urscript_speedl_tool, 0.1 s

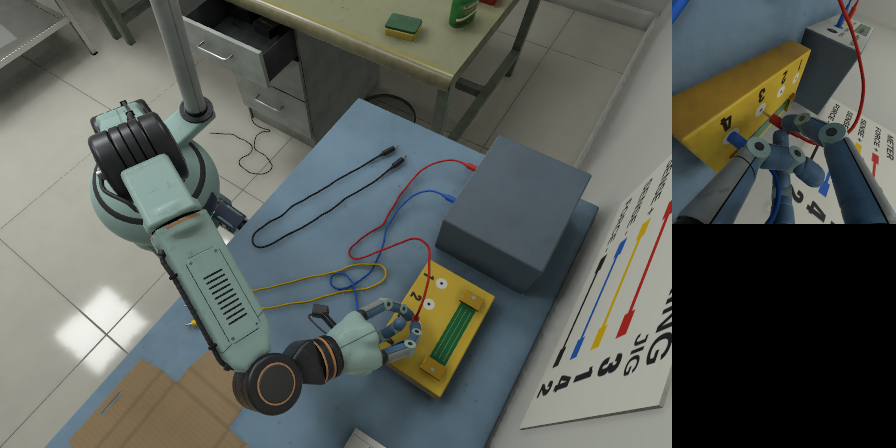R 76 662 186, 80 43 42, 42 -90 12, 16, tips 0 29 102, 10 0 145, -9 1 145. Base. Camera 744, -6 87 49, 100 6 0

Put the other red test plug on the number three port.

speedl(in_tool([-0.007, -0.009, 0.026, 0.00, 0.00, 0.00]), a=5)
rq_move(254)
set_thumb([0.000, 0.000, 0.000])
set_index([0.000, 0.000, 0.000])
set_middle([0.000, 0.000, 0.000])
set_base([0.000, 0.000, 0.00])
